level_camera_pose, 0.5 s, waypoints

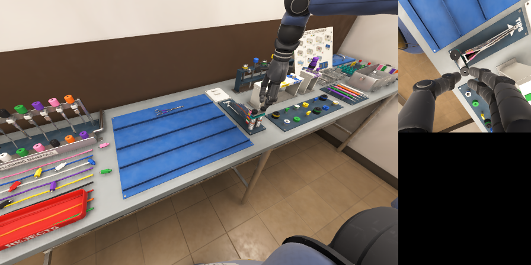R 292 388 592, 0 100 1, 13 -1 99, 14, tips 0 -19 177, 15 18 178, -15 17 178. Base. Head -14 44. Camera 538, 0 70 71, 100 0 0
R573597398500600501513499599014t500500500i500500500m500500500 B500500500 E500500

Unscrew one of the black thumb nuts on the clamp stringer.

R573598398500600501513499599013i500499500 E501500
